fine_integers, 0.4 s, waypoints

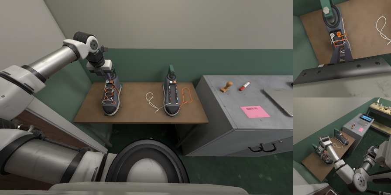R 699 239 226, 23 0 -97, 1 -100 0, 14. Base. Camera 246 1 601, 63 1 -77, 1 -100 0
69861,23935,22593,-31196,-182,-3655,1447,0,0,0

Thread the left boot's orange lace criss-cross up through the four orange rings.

67843,23084,24180,-31397,-179,-206,1447,-1,-4,0
